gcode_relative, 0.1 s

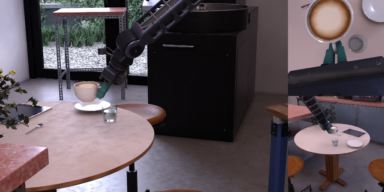R 616 777 128, 39 37 -85, 69 -72 0, 8. Camera -961 1366 572, 87 -42 -26, -44 -90 -2

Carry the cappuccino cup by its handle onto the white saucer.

G91 G1 X15.3 Y-8.3 Z0.1 A0.0 B0.0 C0.0 S0.0
